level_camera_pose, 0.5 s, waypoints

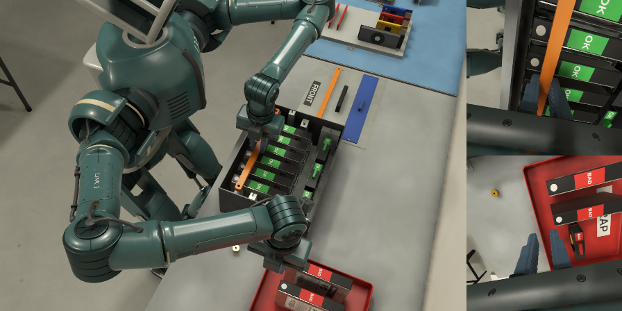R 81 828 318, 0 100 0, 92 0 -40, 18. L 61 886 669, 0 100 -1, 92 0 -40, 15. Base. Camera 1017, -1 81 58, 100 1 0
R520707330500600500592500460018 L515722417500600499592500460015 B500500500

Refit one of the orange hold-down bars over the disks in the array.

L515727417500600499592500460000
